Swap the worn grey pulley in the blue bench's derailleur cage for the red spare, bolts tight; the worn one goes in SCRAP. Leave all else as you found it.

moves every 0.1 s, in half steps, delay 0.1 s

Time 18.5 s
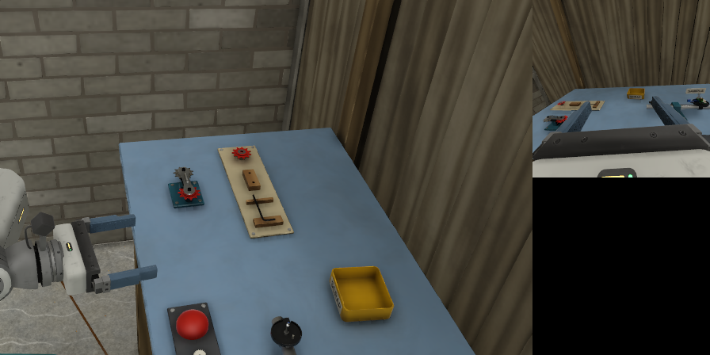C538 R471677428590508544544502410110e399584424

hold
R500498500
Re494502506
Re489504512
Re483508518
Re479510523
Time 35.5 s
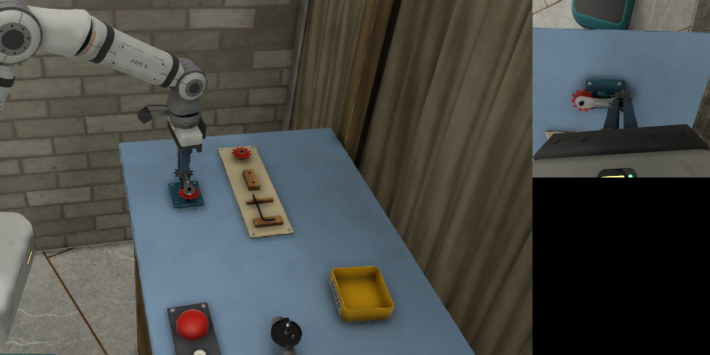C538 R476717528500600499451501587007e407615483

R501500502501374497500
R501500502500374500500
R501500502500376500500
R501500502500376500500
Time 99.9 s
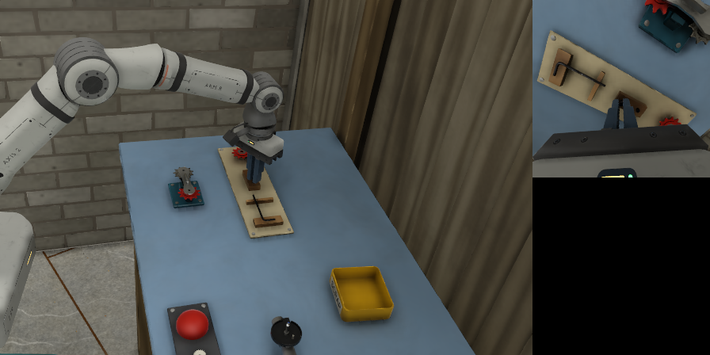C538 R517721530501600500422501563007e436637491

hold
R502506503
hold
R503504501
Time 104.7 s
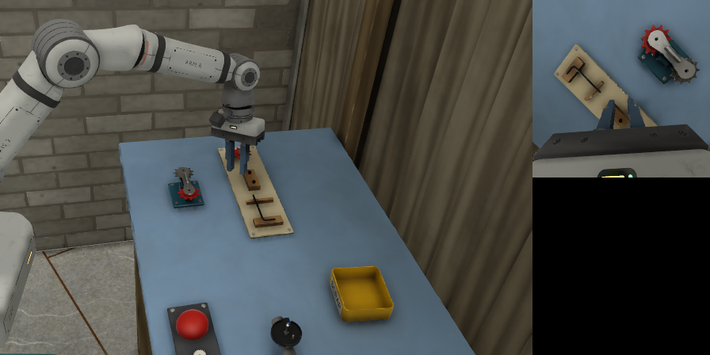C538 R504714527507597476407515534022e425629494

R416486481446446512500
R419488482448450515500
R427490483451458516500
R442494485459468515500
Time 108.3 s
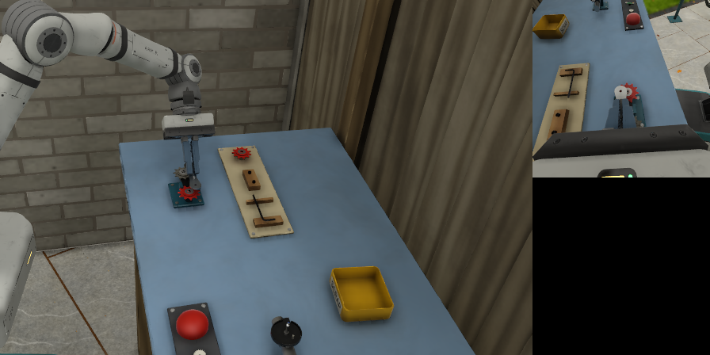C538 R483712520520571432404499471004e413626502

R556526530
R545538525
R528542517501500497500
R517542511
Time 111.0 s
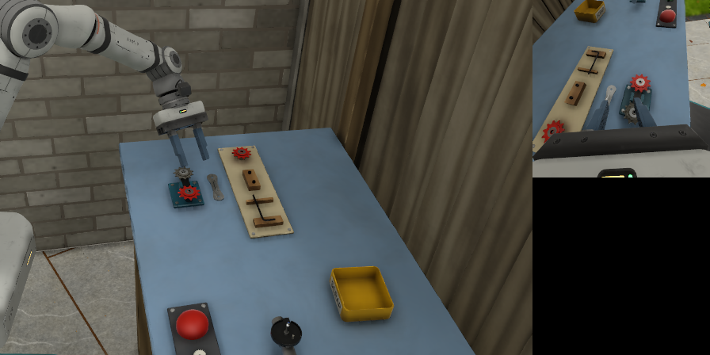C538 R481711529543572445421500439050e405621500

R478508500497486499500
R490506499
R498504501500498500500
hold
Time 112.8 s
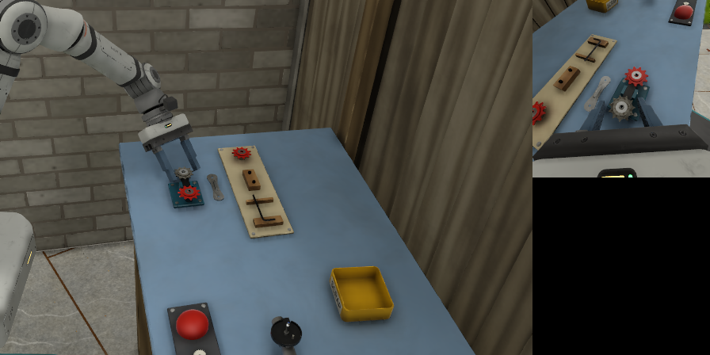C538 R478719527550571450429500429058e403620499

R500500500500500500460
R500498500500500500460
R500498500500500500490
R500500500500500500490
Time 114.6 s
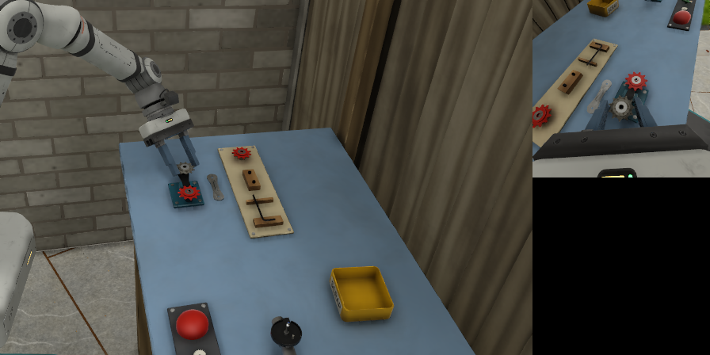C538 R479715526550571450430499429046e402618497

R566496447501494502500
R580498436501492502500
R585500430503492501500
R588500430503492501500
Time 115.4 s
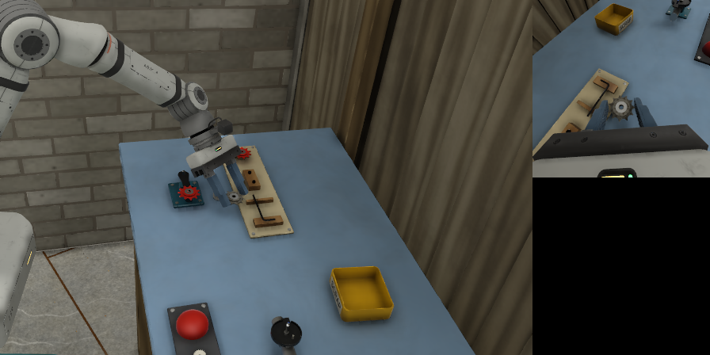C538 R510715501552574457437499422046e413619486

R587500428501492502500
R587500428501490502500
R588500430503490501500
R586500431503492501500
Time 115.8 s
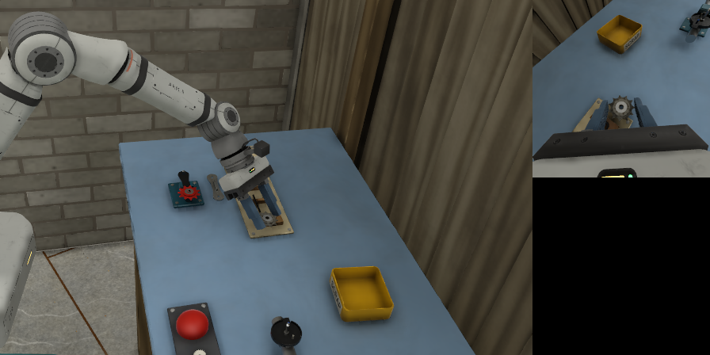C538 R528715486553575461442498419046e422623480

R586500431501492502500
R588500430500492500500
R587500428500492500500
R587500428502492499500
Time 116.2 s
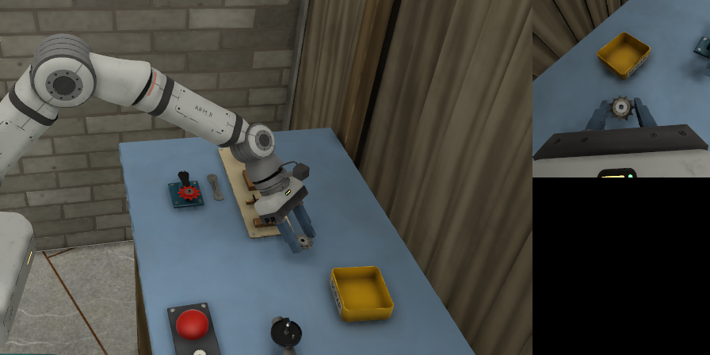C538 R546715472554577465447499415046e433629473

R586498431503490501500
R583500433501490502500
R576502438500492500500
R561504450502494499500
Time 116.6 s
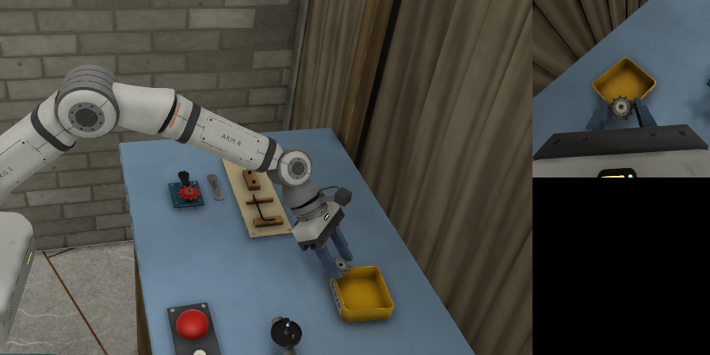C538 R564715457555578470452499412046e444638466

R543504464502496499500
R524504482
R512504492
hold
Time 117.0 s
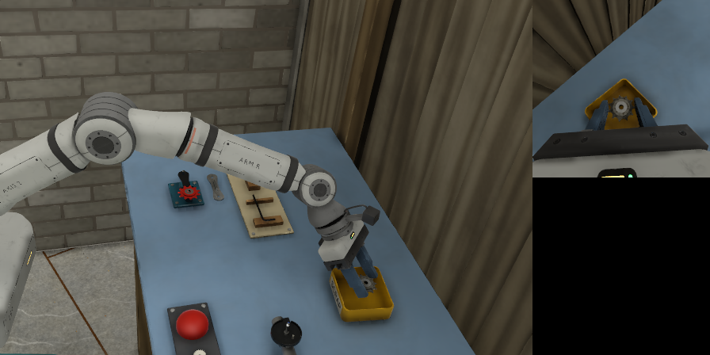C538 R574716449556578472455500411046e451647462

hold
R498500501
hold
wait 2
R498504501
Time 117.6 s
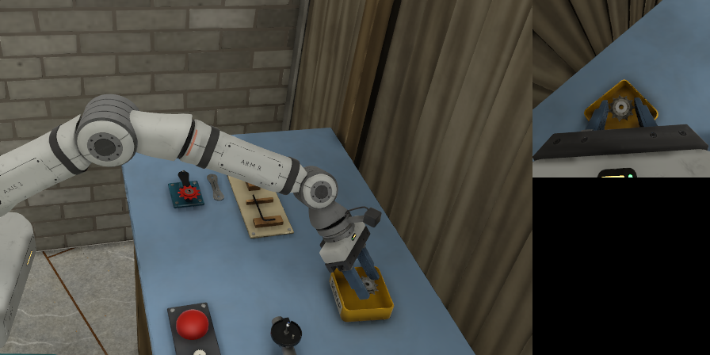C538 R574717449556578472455500411046e451647462

R499510503
R501518504
R501524504
R499526503
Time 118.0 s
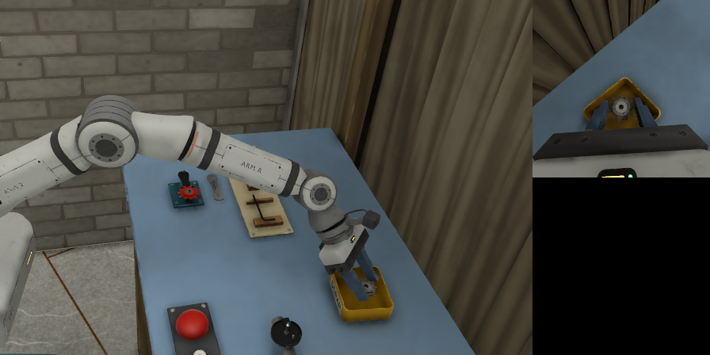C538 R574720449556578472455500411046e452648462

R499524503
R498518501
R498510501
hold
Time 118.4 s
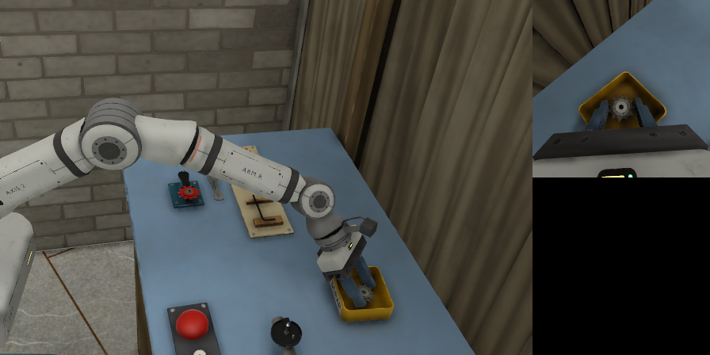C538 R574724450556578472455500411046e453649463

R500500500500500500510
R500500500500500500508
hold
R500498500
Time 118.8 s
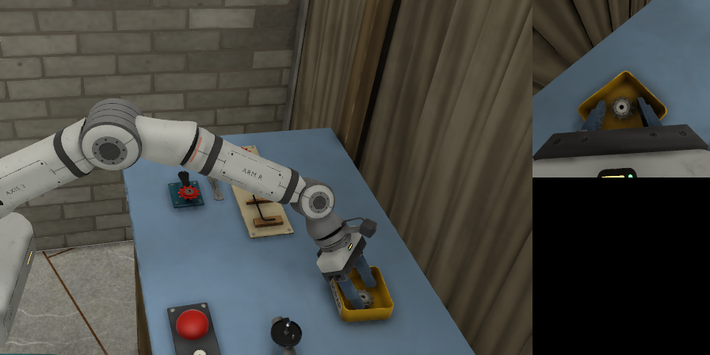C538 R574724450556578472455500411054e453649463

hold
hold
hold
R499494498
R497490499
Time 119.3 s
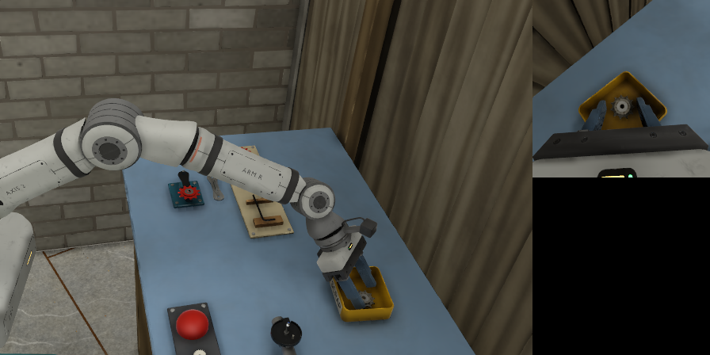C538 R574724450556578472455500411054e453649463

R497480502
R494474506
R488468518
R478470531500498500504
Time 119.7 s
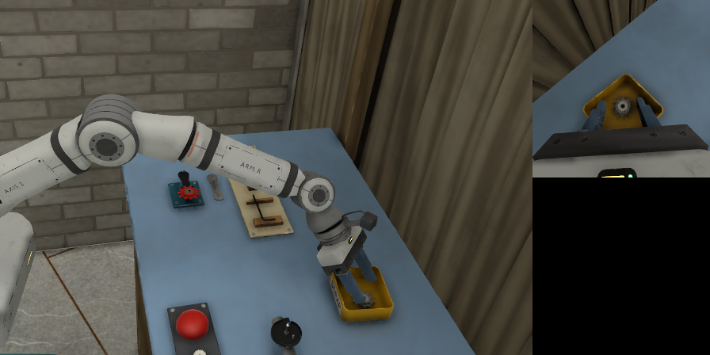C538 R574720451556578472455500411054e452648463

R466472554499496498500
R455480573499494498500
R445486591498494497500
R441492596499494496500
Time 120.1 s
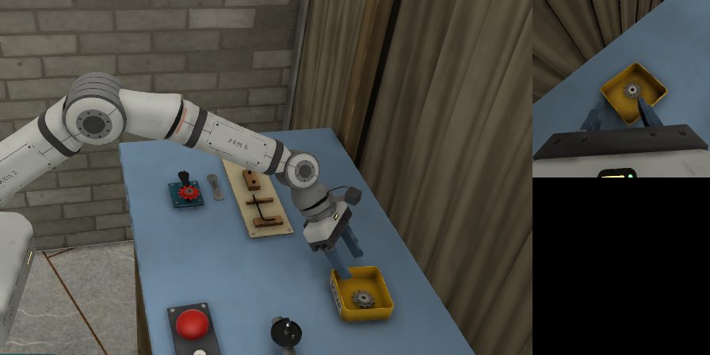C538 R566715463558577473458500409058e446640467

R439494600501494497500
R439498600499494498500
R439498600498494497500
R439500600498494497500
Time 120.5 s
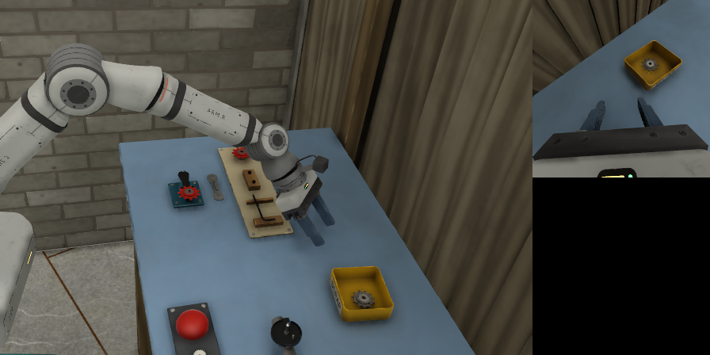C538 R553714484561575475462500408058e436632475

R439500600501494497500
R439500600501494497500
R439500600498494497500
R439498600498494497500
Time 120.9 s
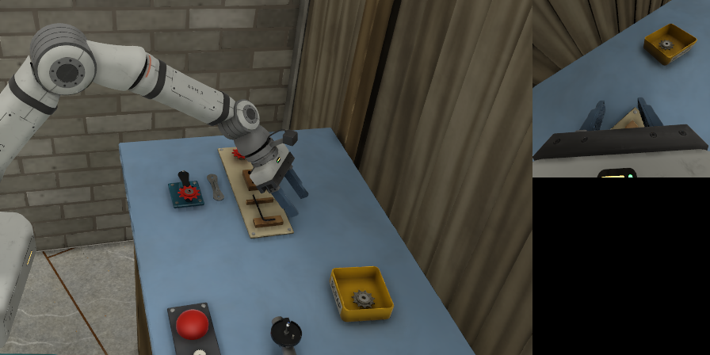C538 R541714505564573477466501406058e428628483

R439500600498494497500
R441498599499494496500
R441500599501494497500
R439502600499494498500
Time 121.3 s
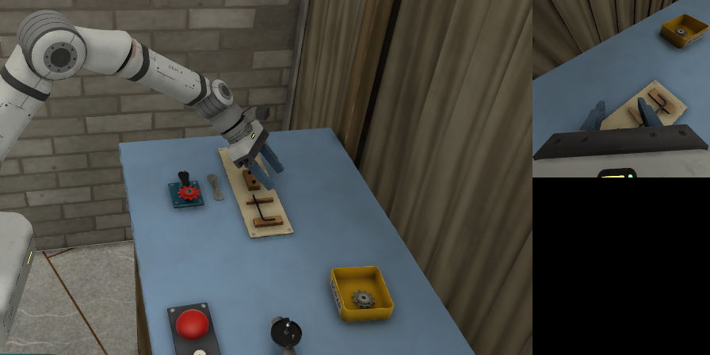C538 R528714526568571479470500405058e422626492

R439504600498494497500
R439506597
R442510591499496498500
R448514585
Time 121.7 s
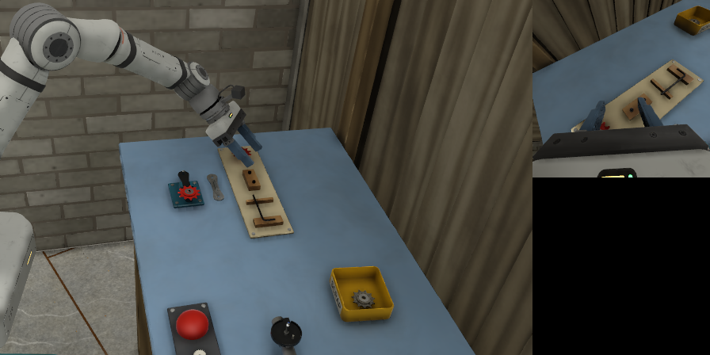C538 R515715546570569480473500404058e416627501

R459516565
R473512546502498499500
R487510523
R497506509
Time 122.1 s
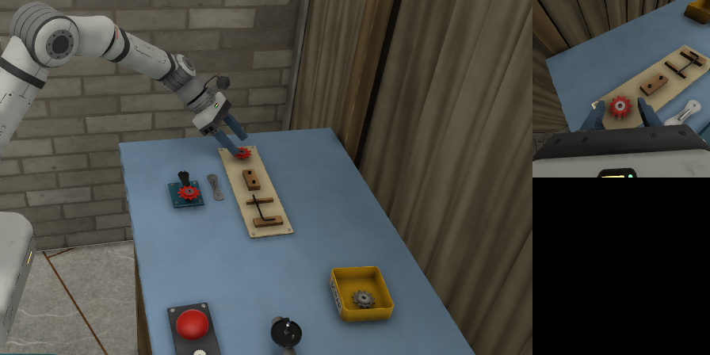C538 R508717558571568482475500403058e414630508

hold
hold
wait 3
R502504499
R503510498
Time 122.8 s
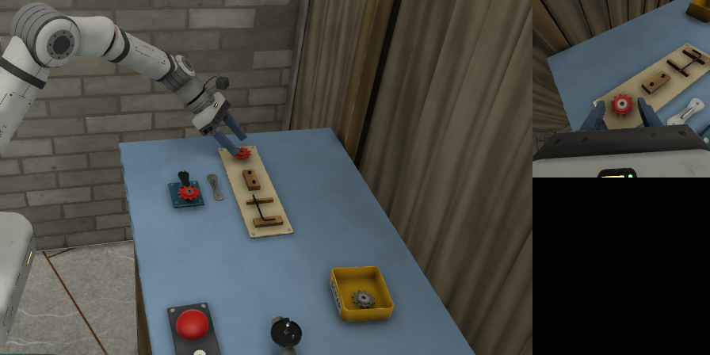C538 R508718559571568482475500403058e414630509

R508516497
R509520496
R511520495
R509520496
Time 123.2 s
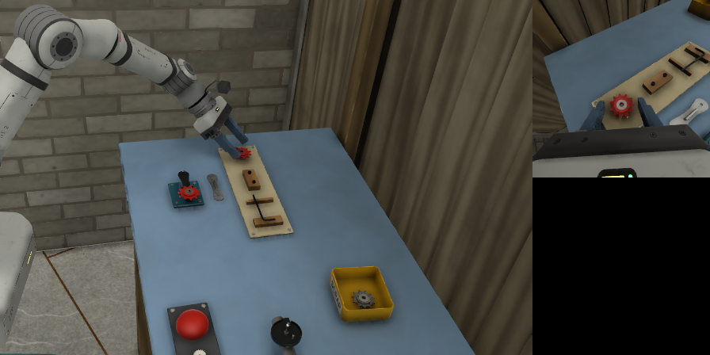C538 R509721558571568482475500403058e415632510

R508514497
R504508499
hold
hold
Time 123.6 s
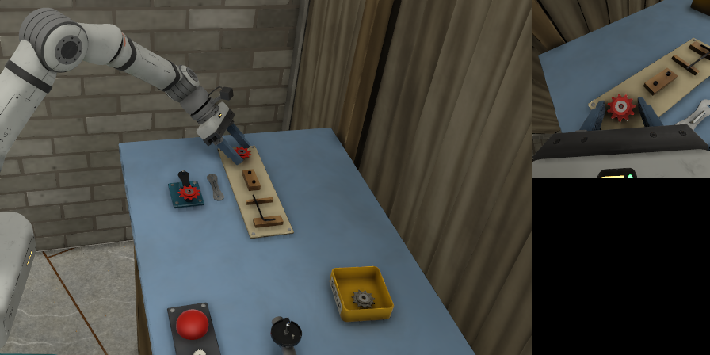C538 R511724558571568482475500403058e417633510

R500500500500500500460
R500500500500500500460
R500500500500500500460
R500500500500500500460
R500500500500500500460
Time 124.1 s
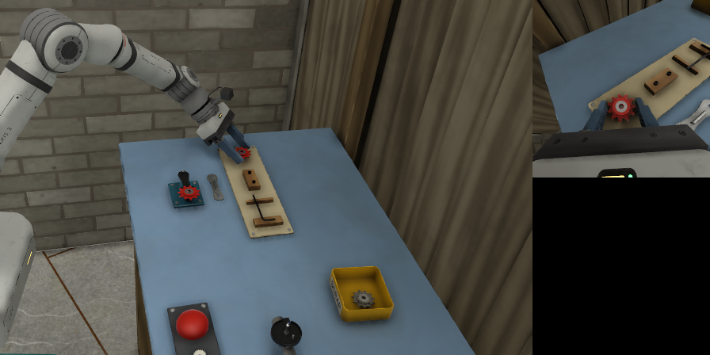C538 R511724558571568482475500403047e417633511

R500500500500500500490
R500500500500500500490
R500500500500500500490
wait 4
R500498500
R500496500
R500492500
R499488498
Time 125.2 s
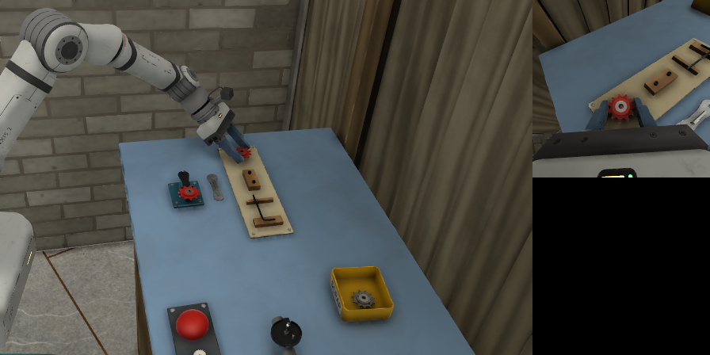C538 R511724558571568482475500403046e417633511

R500486500
R499484498
R494478494500504500500
R486474485498506501500
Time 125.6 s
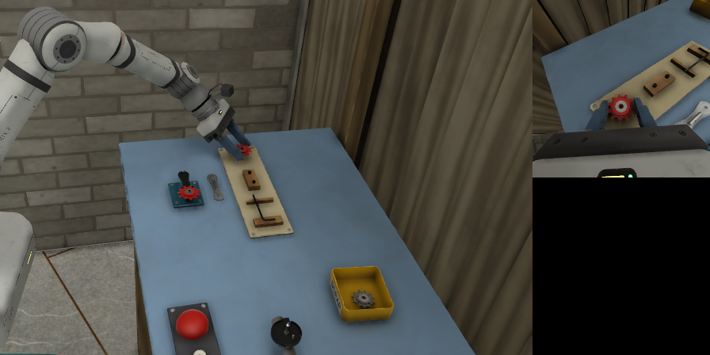C538 R511722558571569482475500403046e416632510

R470472472499512503500
R455474458502520503500
R438476442502530503500
R426484431499534503500
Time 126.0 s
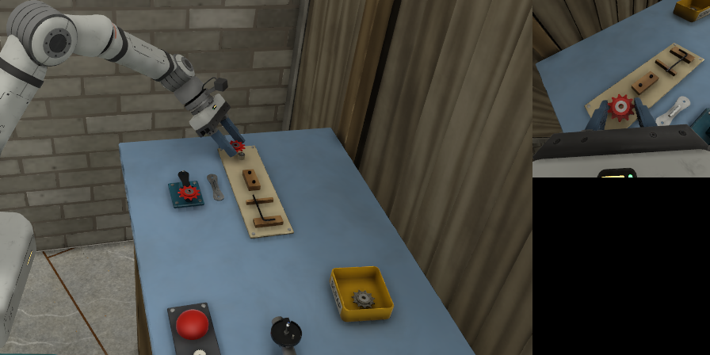C538 R505716552568569476467500406046e412628506

R418490427499536503500
R417494425498538501500
R424500428497536499500
R433504439496532498500
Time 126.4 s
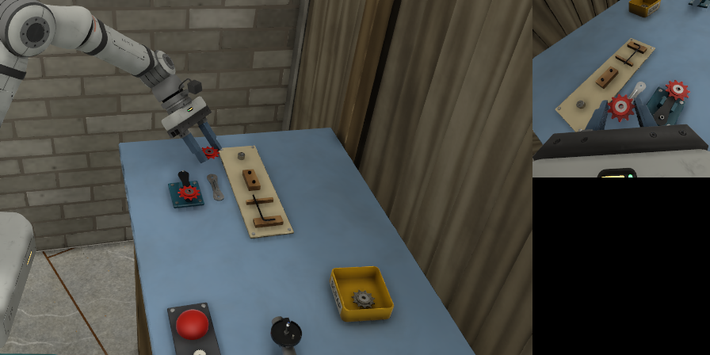C538 R489713538559570461444500417046e405621501

R450504454496524498500
R466506470497516499500
R482508483500508500500
R493506493500504500500
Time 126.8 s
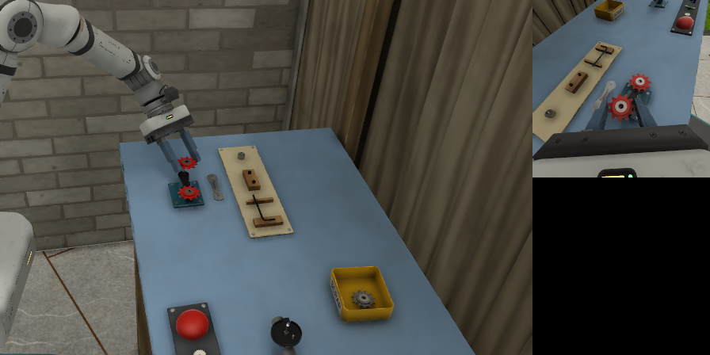C538 R478714528553568449431500428046e401619498

hold
hold
hold
R500500500
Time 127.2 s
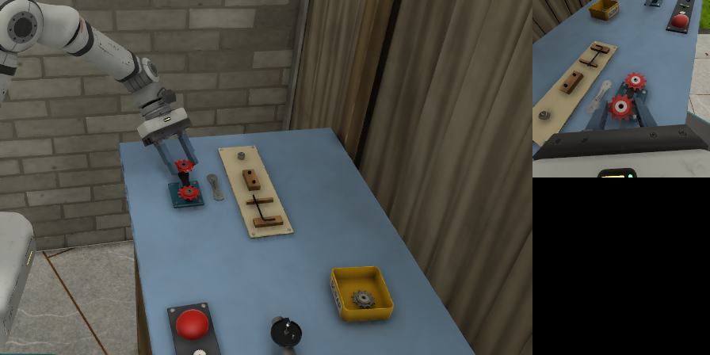C538 R477715527552568448430499429046e401619498

hold
hold
R500500500
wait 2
R500502500
R500504500
R500506500
R500506500
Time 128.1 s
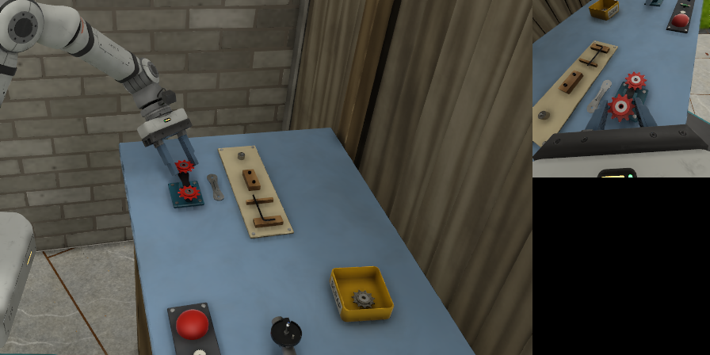C538 R478716527552568448430500429046e401619499

R500504500
R500504500
hold
R500504500
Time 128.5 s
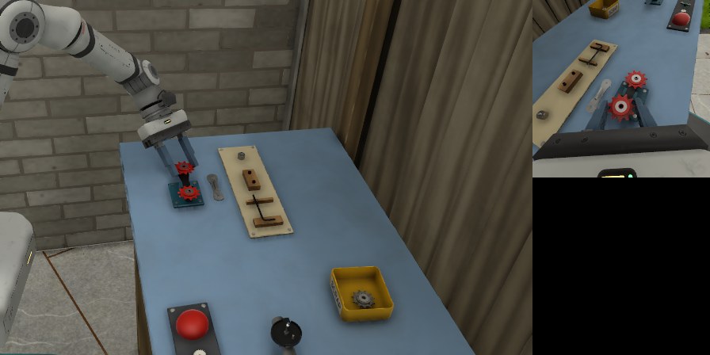C538 R478717527552568448430500429046e402619499

hold
R499504498
R499504498
R500504500
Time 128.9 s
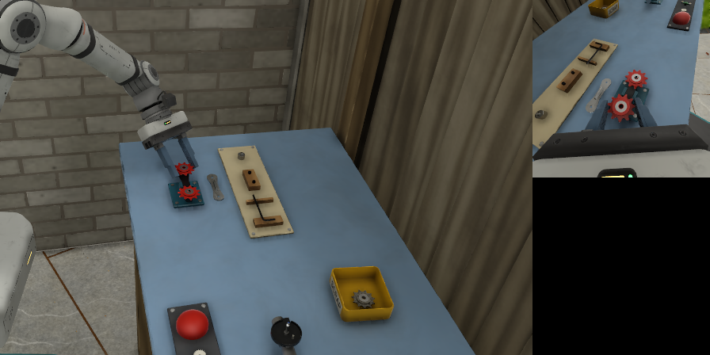C538 R478717527552568448430500429046e402620500

R501504502
R500506500
R500506500
R500506500
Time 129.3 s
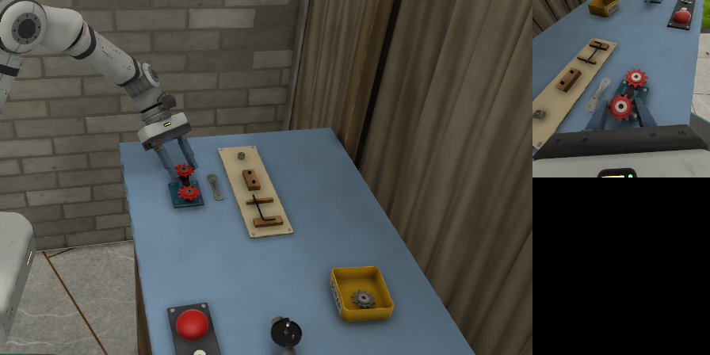C538 R478718527552568448430500429046e402620500

R500504500
R500504500
hold
hold
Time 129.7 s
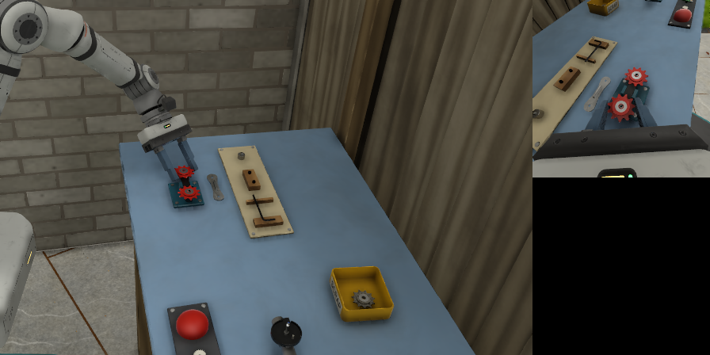C538 R478720527552568448430500429046e403620500

R500500500
hold
R500500500500500500512
hold
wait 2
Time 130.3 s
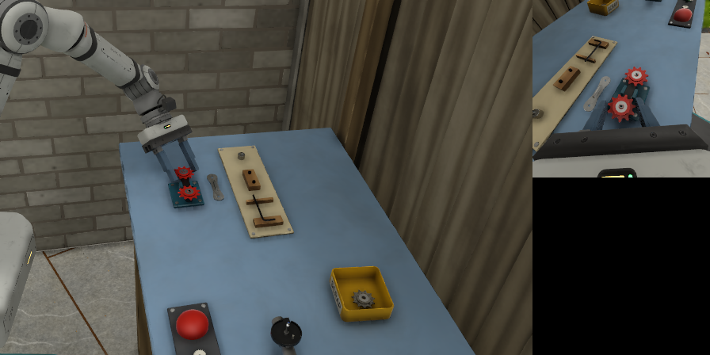C538 R478720527552568448430499429056e403620500

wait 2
R498496501
R497492502
R496484505
R497480507500502500500
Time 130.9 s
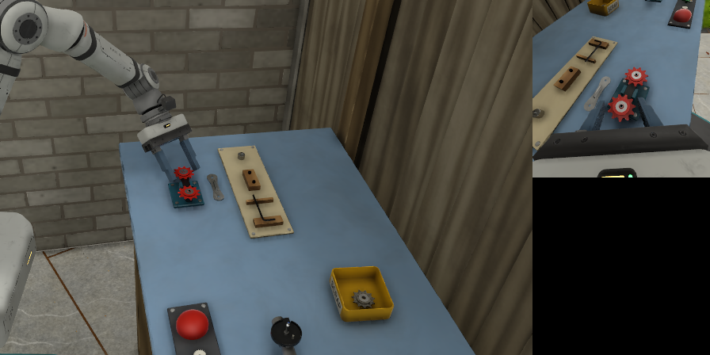C538 R477719527552568448430499429058e402620500

R504476507503510501500
R519474507504520502464
R539480505505534504500
R554492505505546504500
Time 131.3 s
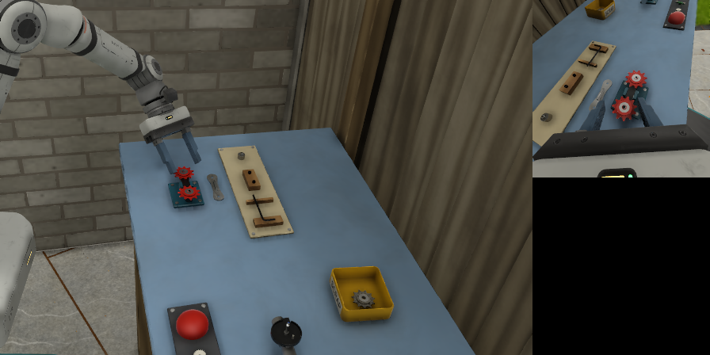C538 R478714528548569446425500434058e403620500

R561510505504550502500
R558524505501546502500
R545532504498534501500
R530534502497520499500
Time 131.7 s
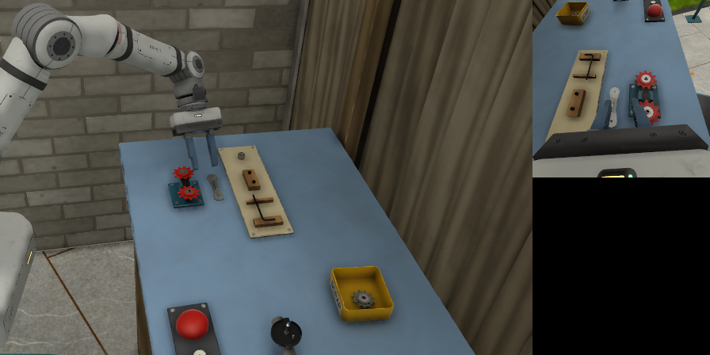C538 R490715530526572435407500463031e417631507

R514524500499510498500
R506512498
R503504498
hold
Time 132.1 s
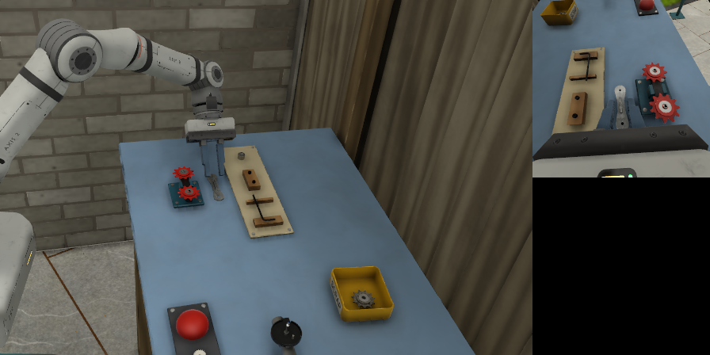C538 R494721530519571432404499472022e423638511

hold
hold
hold
R501504497500500500492
R501510494
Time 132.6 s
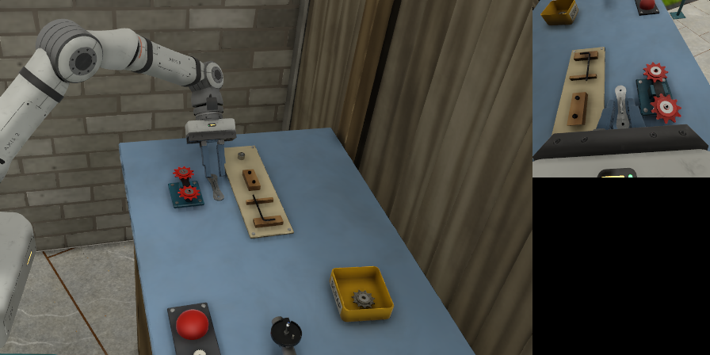C538 R495721530519571432404500472022e423638511

R503516491
R504520488500498500500
R505518489
R503510493
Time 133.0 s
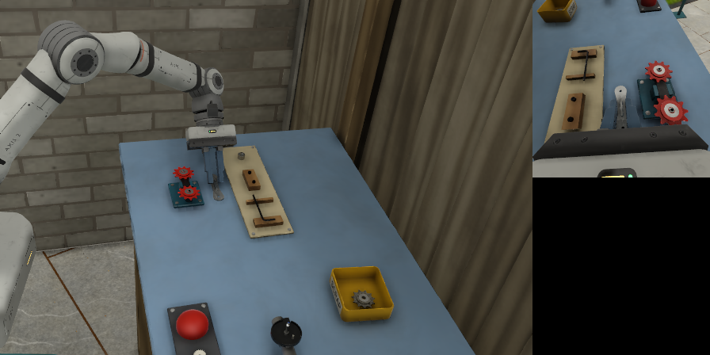C538 R495724527520571433404499471014e424639510

R501504497
hold
hold
R500500500500500500486
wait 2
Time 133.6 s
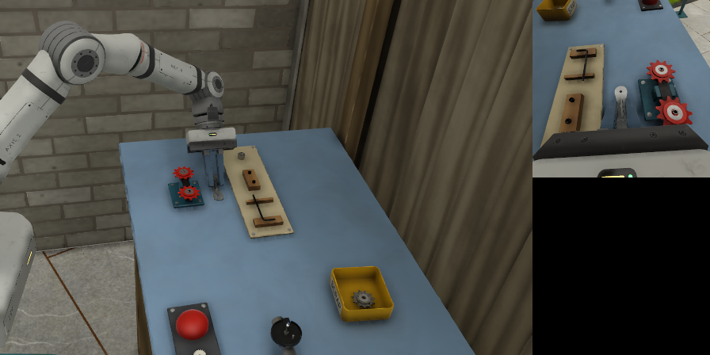C538 R496725527520571433404500471014e424639510

hold
hold
hold
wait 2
R500494500
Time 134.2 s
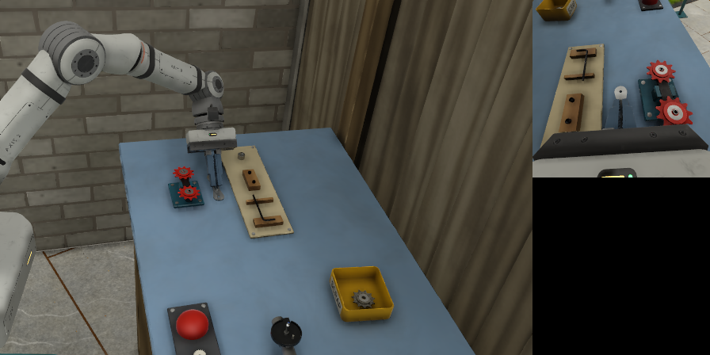C538 R496725527520571433404500471004e425639510

R500488500
R497476499
R493466497
R487456492
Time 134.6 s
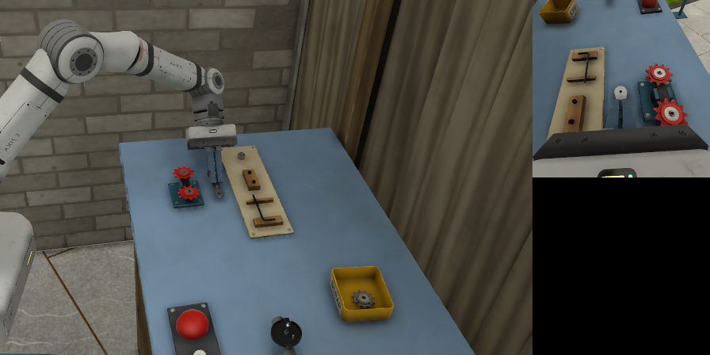C538 R495722527520571433404500471004e424638510

R480454487
R465460480
R454470473
R449482469
